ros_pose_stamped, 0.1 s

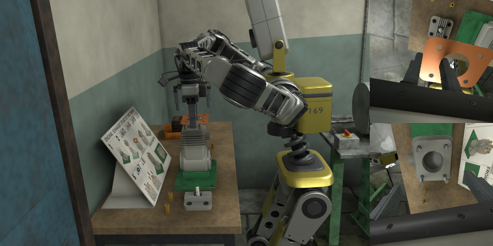R 353 -58 292, 0 0 -100, 98 19 0, 110. L 329 208 312, 0 0 -100, -1 -100 0, 31. Base. Camera 234 1195 616, 12 -95 -30, -99 -10 -8
right_pose: {position: {x: 0.3534, y: -0.0577, z: 0.2918}, orientation: {x: -0.637, y: -0.771, z: 0.000, w: 0.000}}
right_gripper: {position: 0.1099}
left_pose: {position: {x: 0.3294, y: 0.2079, z: 0.3119}, orientation: {x: -1.000, y: 0.004, z: 0.001, w: 0.000}}
left_gripper: {position: 0.0314}
base: {forward: 0.0000, left: 0.0000, turn_left: 0.000}

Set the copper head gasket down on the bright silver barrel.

right_pose: {position: {x: 0.3495, y: -0.0794, z: 0.2998}, orientation: {x: -0.486, y: -0.874, z: 0.000, w: 0.000}}
right_gripper: {position: 0.0699}
left_pose: {position: {x: 0.3295, y: 0.2075, z: 0.3123}, orientation: {x: -1.000, y: 0.004, z: 0.001, w: 0.000}}
left_gripper: {position: 0.0255}
base: {forward: -0.0001, left: 0.0000, turn_left: 0.000}
